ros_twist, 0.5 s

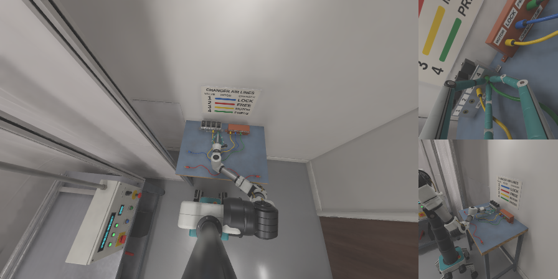R 646 -18 45, 95 0 -31, -31 0 -95, 10, tips 0 -14 200, 14 2 200, -4 4 199. Base. Camera 33 1 1149, 45 4 -89, 9 -100 0

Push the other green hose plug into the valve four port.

twist: {linear: {x: 0.027, y: 0.000, z: 0.004}, angular: {x: 0.00, y: 0.00, z: 0.00}}
gripper: {position: 0.000}
thumb: {thumb_x: 0.000, thumb_y: 0.000, thumb_z: 0.000}
index: {index_x: -0.004, index_y: 0.006, index_z: 0.000}
middle: {middle_x: -0.016, middle_y: 0.008, middle_z: 0.003}
cmd_vel: {linear: {x: -0.001, y: 0.000}, angular: {z: 0.000}}
